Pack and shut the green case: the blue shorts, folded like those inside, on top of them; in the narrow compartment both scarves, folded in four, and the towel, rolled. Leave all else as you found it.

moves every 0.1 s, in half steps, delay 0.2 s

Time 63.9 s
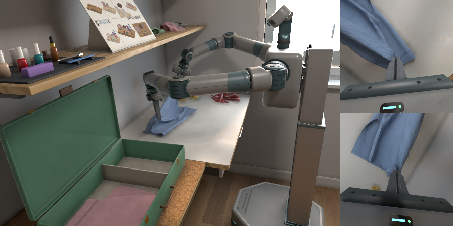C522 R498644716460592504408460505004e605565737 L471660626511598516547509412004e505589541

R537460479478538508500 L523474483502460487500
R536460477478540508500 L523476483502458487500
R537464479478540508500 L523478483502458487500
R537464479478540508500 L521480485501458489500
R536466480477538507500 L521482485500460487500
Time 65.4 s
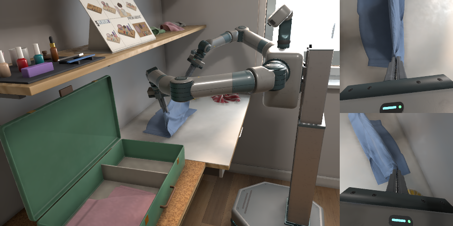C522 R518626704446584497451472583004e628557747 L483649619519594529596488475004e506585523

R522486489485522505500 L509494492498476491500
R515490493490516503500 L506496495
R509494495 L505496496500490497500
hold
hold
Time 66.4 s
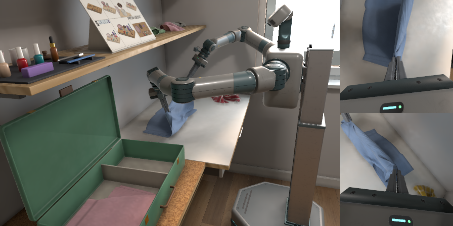C522 R523623702443582497468481593004e633557749 L485648618520593532598481494004e507585518

hold
hold
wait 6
R495500504499502498500 L498498501
R488504508496504498500 L493498504499498498500
R476508515495508497500 L487500509499496498500
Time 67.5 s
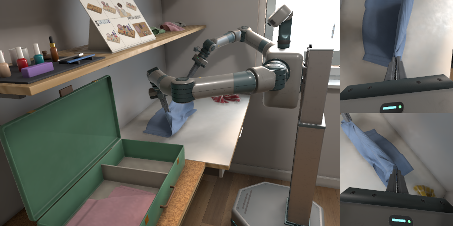C522 R523623702443582497468481593004e633557749 L485648618520593532598481494004e507585518

R466514521492510497500 L479502513497492497500
R455520528489512496500 L475504516497490497500
R448526531486514496500 L470506518497490497500
R445530534486516496500e456520488 L470508520497488497500
R445532534485518495500 L467510520497488497500
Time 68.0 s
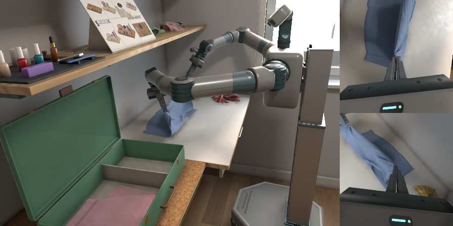C522 R517625705444583496472486595004e630559748 L482649620520593532598480497004e506586522

R448534534486518496500 L467512520497488497500
R449536533485518495500 L467514520497488497500
R451538532488516495500 L469516522496490498500
R449540530489516496500 L470518520497490500500
R452542530489514496500 L470520520497492500500
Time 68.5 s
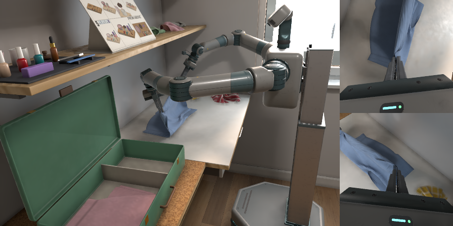C522 R506632711447585493482497598004e622563746 L475651624521593532597477504004e505587529

R452546530489514496500 L469522519499492498500
R454548529490514498500 L469526519499492498500
R454552529492514497500 L472530519499492498500
R457556526492514497500 L473534518499492498500
R458556525490514495500 L473534518499492498500
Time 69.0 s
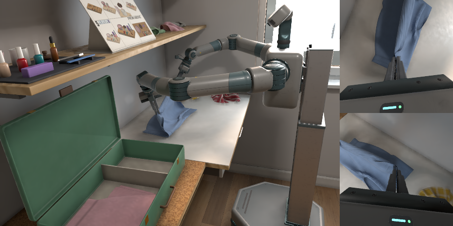C522 R496641717449586491492506599004e613570743 L469656628520593532596475510004e505589537

R464558523490514495500 L473536515499492498500e502514551
R466558521490514498500e458544473 L475536516499492498500e504518554
R470560520493512498500 L478538514497492500500e505518551
R473562518493510498500 L479538513497492500500
R476564515495510497500 L481540511497492500500
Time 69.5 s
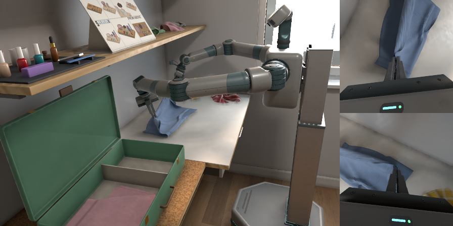C522 R488653722452587489501513599004e604579738 L463663632520593532595474515004e505593545

R478566514495510497500 L481542511499494498500
R480568514495510497500 L481544511499494498500
R482570513495508497500 L484546511499494498500
R486568512495508497500 L487544509499494498500
R488560508496508498500 L490540506497494500500
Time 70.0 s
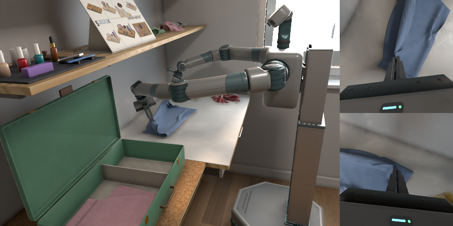C522 R482666726453587488508518598004e598588734 L459671635520593532594473519004e506597554

R492548507496506498500 L493532504
R495536504497504500500 L496524501
R498522501 L498512501500498500500
L502506499500498500500
hold
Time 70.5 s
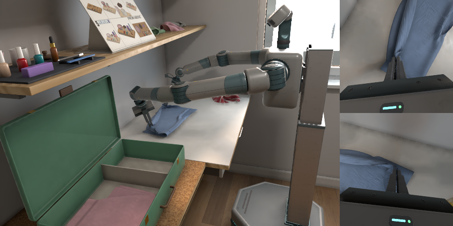C522 R479678728454588487512521597004e593596729 L456679636520593531593472522004e508602561

L503498497
hold
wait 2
R509498495 L507498496
R515498490 L508498493
R519496489 L511498491
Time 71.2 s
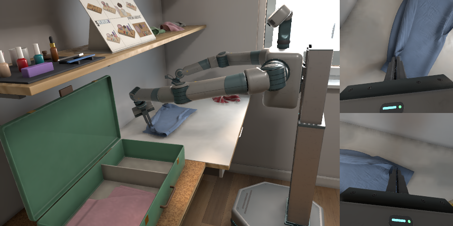C522 R479680728454588487513522597004e593598728 L455680637520593532593472523004e508603562

R522496486 L512498490
R521496485 L512498490
R520498483 L511498491
hold
R510498494 L506498495
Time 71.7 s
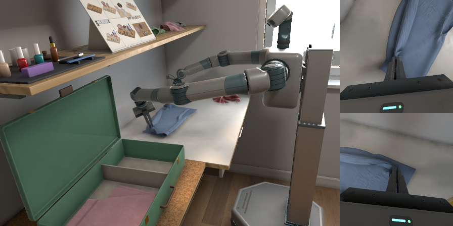C522 R482680726454588487513521597004e596596731 L457680636520593532593472523004e507603559

hold
hold
hold
R503498497500500500511 L503498497500500500511
hold
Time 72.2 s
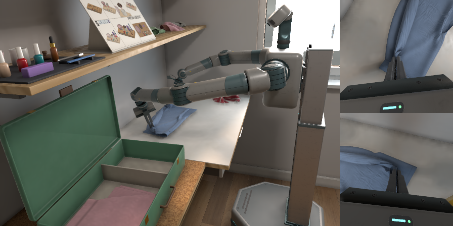C522 R484680725454588487513521597004e597595732 L457680635520593532593472523004e507603557

hold
hold
R502498499500500500515 L504498499500500500515
hold
R502498499500500500515 L504498499500498500515
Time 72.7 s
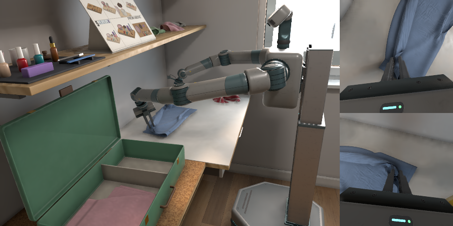C522 R484680724454588487513521597015e597595732 L457680635520593532593472523015e507603557

hold
R503496497 L503496497
hold
hold
hold
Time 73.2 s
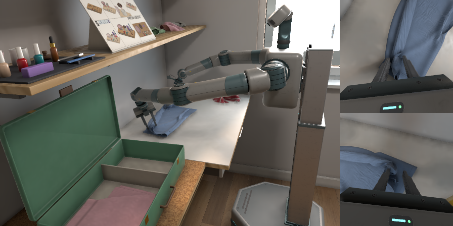C522 R484680724454588487513522597045e597596732 L457680635520593532593472524045e507603557

hold
hold
R502498499
R500498497
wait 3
R508480501503496500500 L502482493500504503500
R515462503507492499504 L501464489501508504504
R524432506513484500500 L497436481501514507500
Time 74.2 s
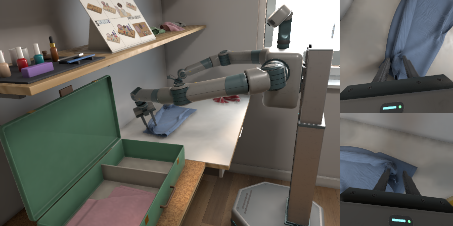C522 R483680724454588487513522597045e597595732 L457680635520593532593472523045e507603557

R532412507516478500500 L498418476499520508500e492452488
R536412506518470500500e523442520 L500416479499526511500
R535426501518464500500 L503430485499532511500
R533446498518458500500 L504446489501536510500
R529458497517456498503 L505458493501540507503
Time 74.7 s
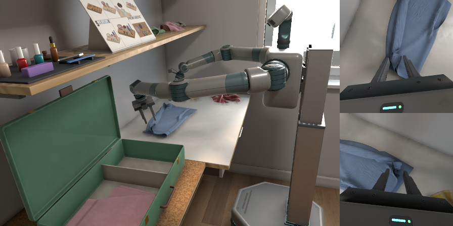C522 R488667726455589489500512599049e601587736 L457668632518594530597477512049e506596552

R527466495516454497500 L506464495501542507500
R527466495516454497500 L507466496501542507500
R528468492516454497500 L509466495501540507500
R528468492516454497500 L512468495501540507500
R526472493514454498500 L515470495499542508500
